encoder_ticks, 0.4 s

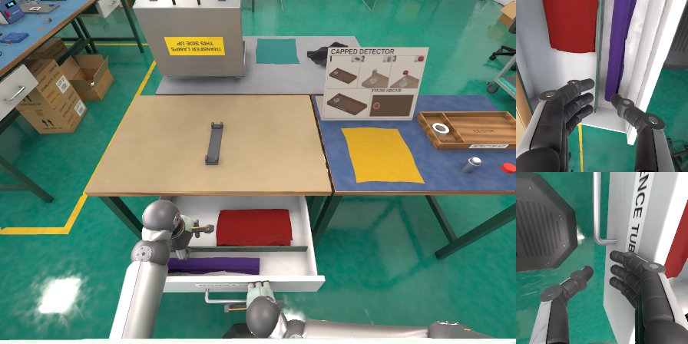R joints 11 24 -88 106 30 -78 52, 275 -6 703, 31 3 -95, 94 11 31, 25, tips 0 -22 145, 23 20 147, 0 21 146, -23 18 146. L joints -13 0 -3 120 -5 -97 8, 415 212 817, 17 0 -99, -99 0 -17, 25, tips 0 22 145, 23 -20 147, 0 -20 146, -23 -20 147. Torso joints 804. Base. Head 0 52. Camera 127 0 1524, 62 0 -78, 0 -100 0
2176,2326,1045,3249,2394,1163,2640,25,0,-22,145,23,20,147,0,21,146,-23,18,146,1903,2053,2015,3409,1988,941,2138,25,0,22,145,23,-20,147,0,-20,146,-23,-20,147,804,0,0,2048,2046,2635

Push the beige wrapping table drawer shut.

2175,2294,1164,3183,2345,1215,2615,25,0,-22,144,23,21,146,0,21,146,-23,26,148,1904,2053,2015,3408,1988,941,2138,25,0,22,144,23,-21,146,0,-20,146,-23,-21,146,804,0,0,2048,2046,2635
